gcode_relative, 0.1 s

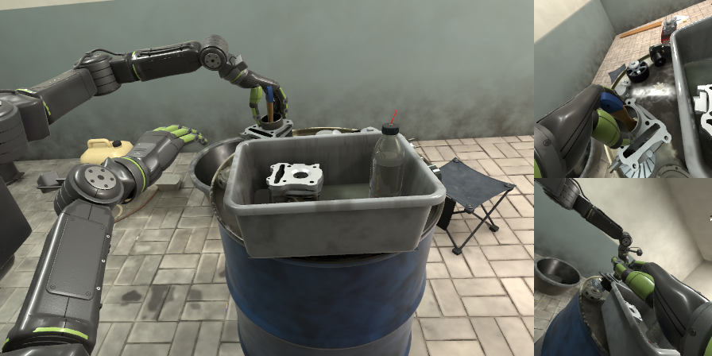R 346 234 209, 17 60 -79, 17 77 62, 14, tips 68 87 86, 29 112 119, 6 120 126, -19 113 120, -42 96 104. L 508 572 146, 14 -13 -98, -84 -54 -4, 54, tips 15 -11 125, 21 -80 126, 3 -80 126, -12 -73 122, -28 -75 109. Camera 571 -315 549, -8 83 -56, 100 5 -8

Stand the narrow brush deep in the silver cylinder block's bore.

T2 G91 G1 X12.5 Y0.9 Z-0.2 A-0.2 B0.1 C1.1 S38.6
